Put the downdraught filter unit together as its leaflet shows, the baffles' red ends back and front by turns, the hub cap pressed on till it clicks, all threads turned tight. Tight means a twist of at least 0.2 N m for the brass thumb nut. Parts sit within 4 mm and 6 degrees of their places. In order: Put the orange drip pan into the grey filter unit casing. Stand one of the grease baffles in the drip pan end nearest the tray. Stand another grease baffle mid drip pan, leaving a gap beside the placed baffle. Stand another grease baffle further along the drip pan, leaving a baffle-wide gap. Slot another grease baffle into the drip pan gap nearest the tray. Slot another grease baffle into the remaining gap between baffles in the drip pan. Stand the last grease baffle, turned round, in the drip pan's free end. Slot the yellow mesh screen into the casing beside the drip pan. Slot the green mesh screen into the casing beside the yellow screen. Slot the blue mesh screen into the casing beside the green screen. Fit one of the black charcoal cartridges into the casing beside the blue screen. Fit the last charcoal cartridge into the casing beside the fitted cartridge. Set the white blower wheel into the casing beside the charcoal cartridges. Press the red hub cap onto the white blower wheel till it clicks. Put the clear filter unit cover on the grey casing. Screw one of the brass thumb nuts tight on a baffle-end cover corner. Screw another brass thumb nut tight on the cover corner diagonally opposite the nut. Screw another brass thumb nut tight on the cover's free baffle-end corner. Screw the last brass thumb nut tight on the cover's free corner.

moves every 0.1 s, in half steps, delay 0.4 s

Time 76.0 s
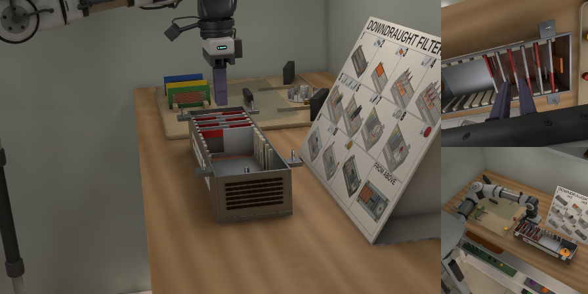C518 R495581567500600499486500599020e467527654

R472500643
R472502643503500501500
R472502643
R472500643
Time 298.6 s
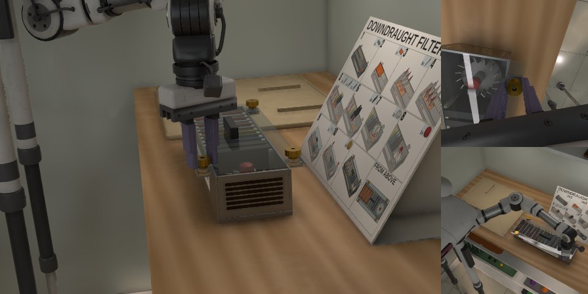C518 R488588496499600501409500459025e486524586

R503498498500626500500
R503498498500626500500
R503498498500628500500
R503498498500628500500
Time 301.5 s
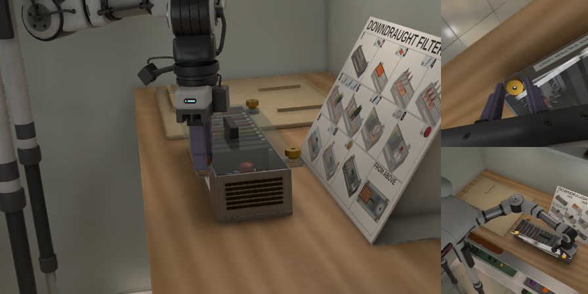C518 R488588496500600500508500600034e487528586

R500498500500372500500
R500498500500372500500
R500500500500372500500
R500502500499372498500
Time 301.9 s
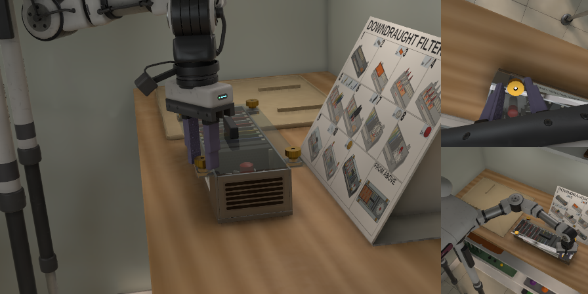C518 R488588496500600500427500569034e487527586

R500500500499370498500
R500498500498370501500
R500500500498372501500
R500500500500372500500
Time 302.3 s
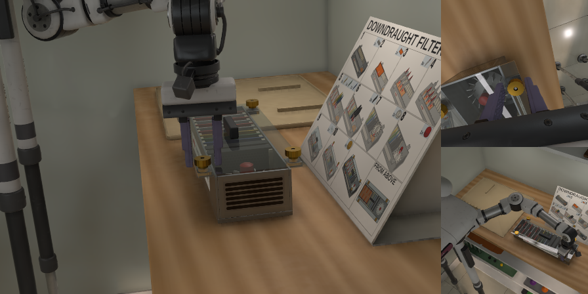C518 R488588496500600501401500487034e486524586

R500500500500372500500
R500500500500374500500
R500500500500392500500
R500500500500418500466
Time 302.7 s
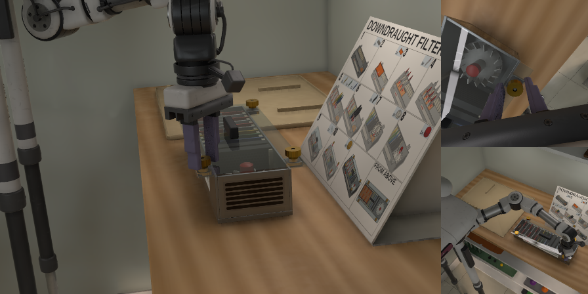C518 R488588496500600500448500415034e486522586

R500498500500454500500
R500500500500482500500
hold
hold
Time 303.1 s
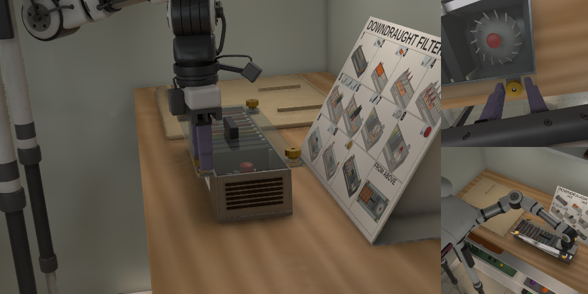C518 R488588496500600500529500404034e485519586

hold
hold
hold
R501500497500528500500
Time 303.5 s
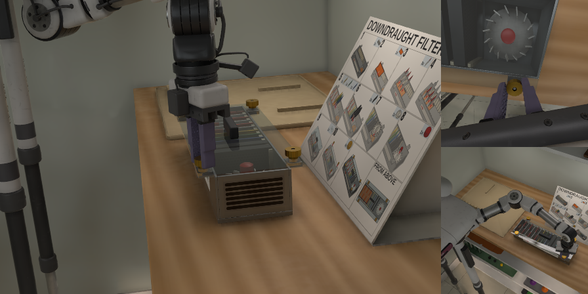C518 R488588496500600501548501412025e484518586

R501500497500560500500
R501500497500594500500
R501500497498616501500
R502500499498628501500
R502500499500630500500
R502500499499630498500
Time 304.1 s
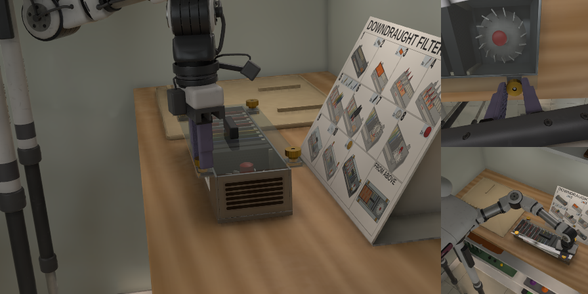C518 R488588496500600501525501403025e485519586

R502500499500628500500
R502500499500628500500
R502500499500628500500
R502500499500630500500
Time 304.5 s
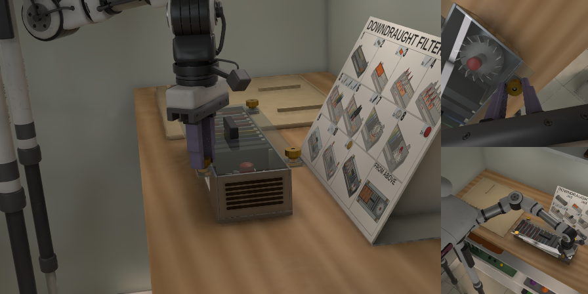C518 R488588496500600501442500418025e486522586

R503500501500630500500
R503500501500628500500
R503500501500628500500
R504500500500628500500
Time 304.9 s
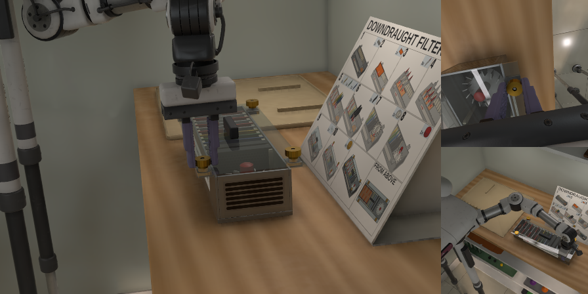C518 R488588496500600500400500494024e486524586

R504500500500624500500
R504500500500606500500
R504500500500584500500
R504500500499562498500
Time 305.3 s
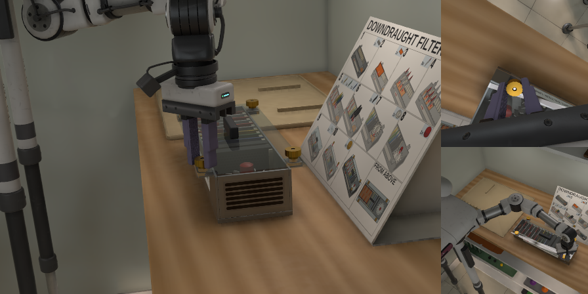C518 R488588496500600500433500574024e487527586

R504500500499548498500
R504500500499536498500
R503500498499526498500
R503500498499522498500
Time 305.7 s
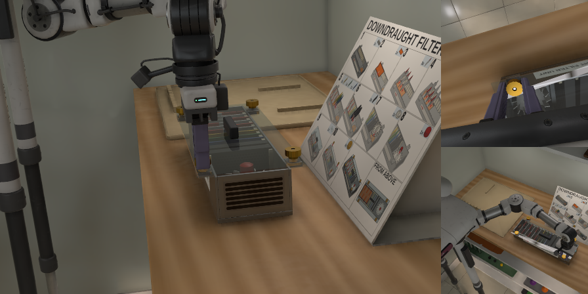C518 R488588496499600500495500600024e487528586

R503500498499520498500
R503500498500520500500
R503500498500520500500
R503500498499522498500
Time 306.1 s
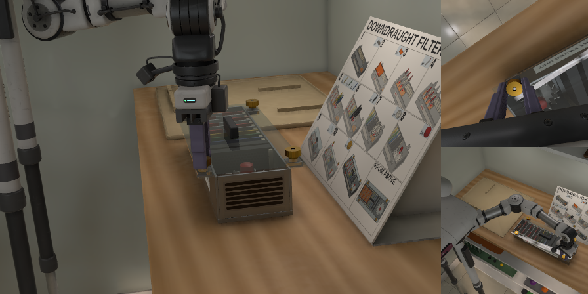C518 R488588496499600500519500598024e487529587

R503500498499522498500
R503500498499522498500
R503500498499522498500
R503500498499522498500
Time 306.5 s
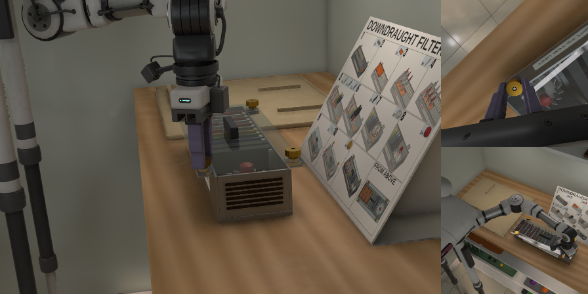C518 R488588496499600500533500595024e487529586

R503500498499520498500
R503500498500516500500
R503500498500510500500
R502500499499508498500
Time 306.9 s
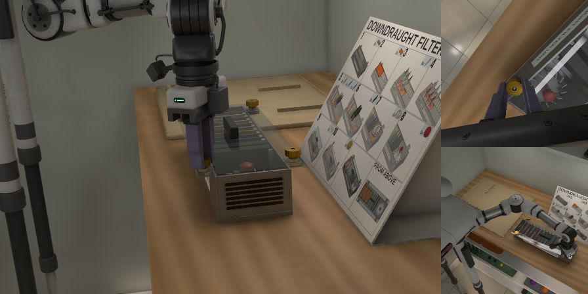C518 R488588496499600500547500588024e487529587

R502500499499508498500
R502500499499508498500
R502500499500508500500
R502500499500508500500
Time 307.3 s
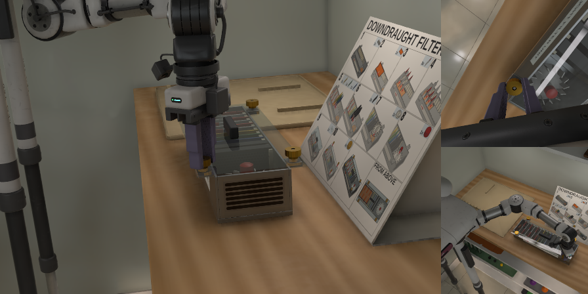C518 R488588496499600501555500584024e487529586

R502500499500508500500
R502500499500508500500
R502500499500508500500
R502500499499508498500
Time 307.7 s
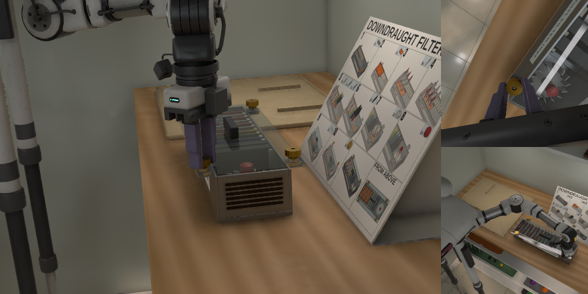C518 R488588496499600500559500581024e487529587

R502500499499508498500
R502500499500508500500
R502500499500508500500
R502500499500508500500
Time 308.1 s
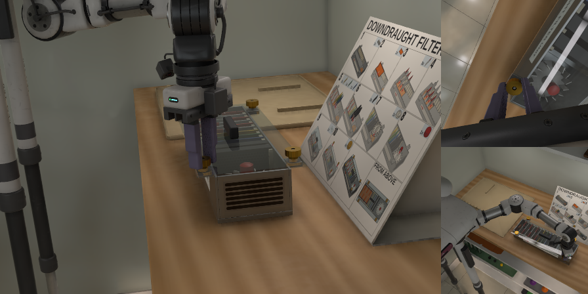C518 R488588496499600500563500578025e487530586

R502500499499508498500
R502500499500508500500
R500500500500510500500
R500500500500514500500
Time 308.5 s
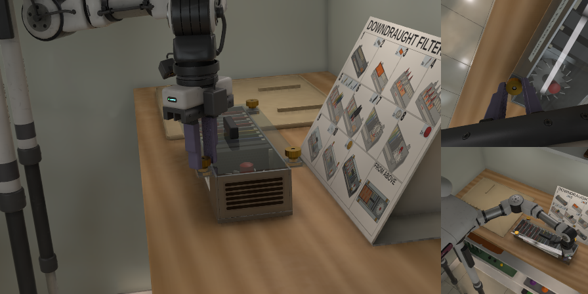C518 R488588496499600500567500575025e487530586

R500500500500520500500
R501500502500522500500
R501500502500522500500
R501500502500522500500
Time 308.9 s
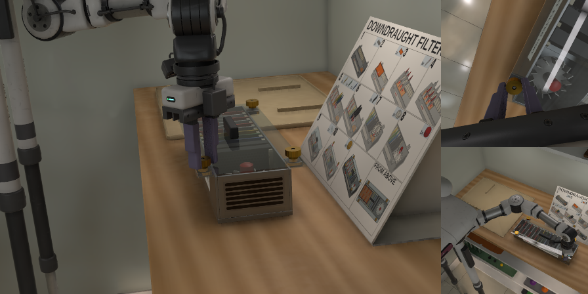C518 R488588496499600500571500571025e487530586

R501500502502522499500
R501500502502522499500
R501500502500522500500
R501500502500522500500
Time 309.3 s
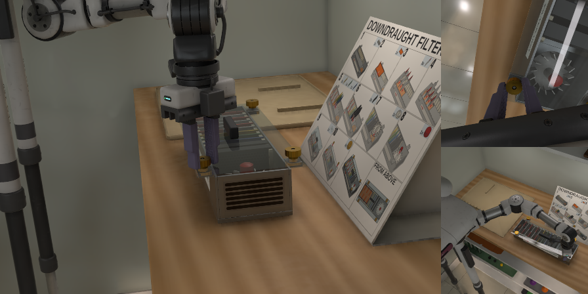C518 R488588496499600500580501560025e487530586

R503500501500520500500
R503500501502514499500
hold
hold
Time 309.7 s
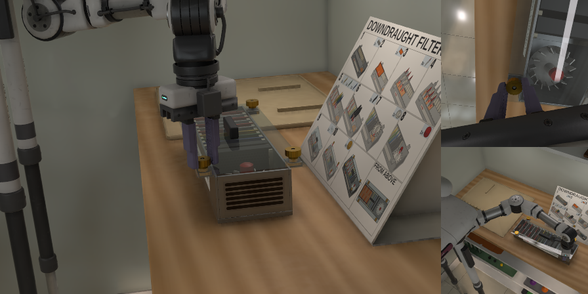C518 R488588496499600500588501547025e487530586

R501500502499500498512
hold
hold
hold
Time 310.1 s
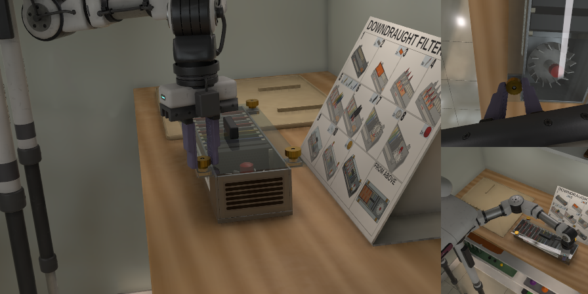C518 R488588496499600501592500540024e487530586

hold
hold
R500498500
R500490500
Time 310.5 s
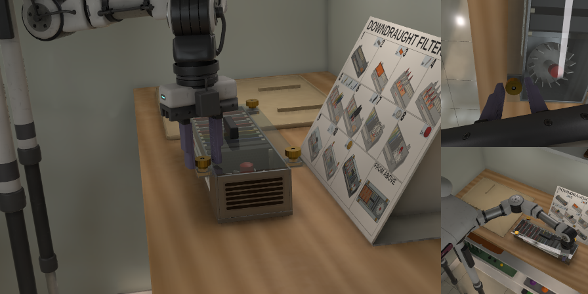C518 R488588496500600500592500540037e487530587

R500476500
R499456498
R493438497
R479428496
R462426495
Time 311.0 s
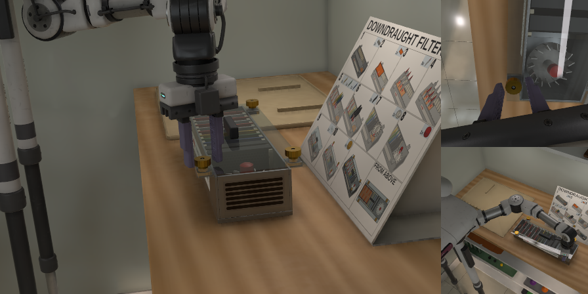C518 R488587496500600500592500540036e487530587

R450432495
R449442493
R459460494
R474474495
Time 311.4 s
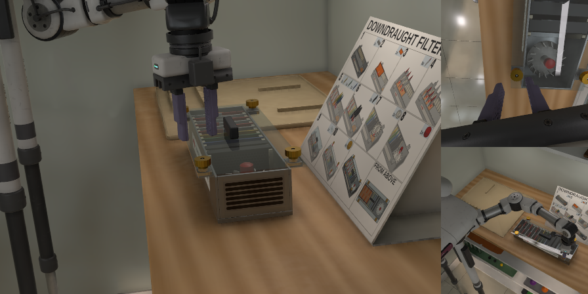C518 R486575495500600500592500540036e486524586

R487488498
hold
R500500500
hold
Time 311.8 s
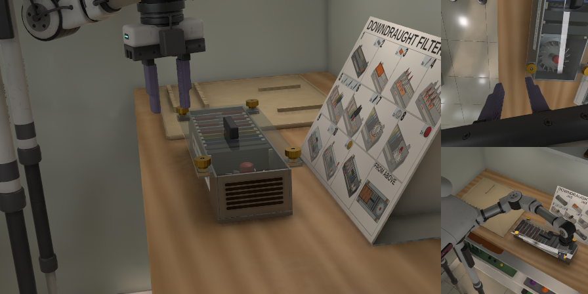C518 R477564494500600500592500540036e484518584

hold
R503504501500496500504
R507510500500490500500
R513518502500478500500
R518526503500468500500
R521530504500462500500
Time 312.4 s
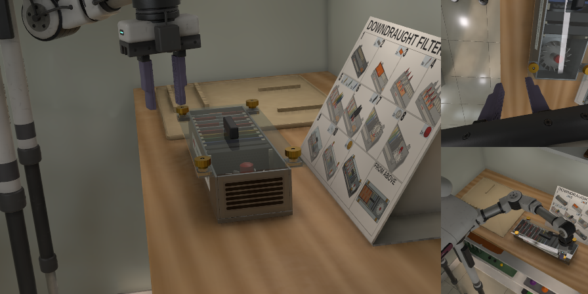C518 R476563494500600500592500540036e483517583

R521532504500462500500
R521532504500460500500
R523532503500460500500
R524532504498460501500
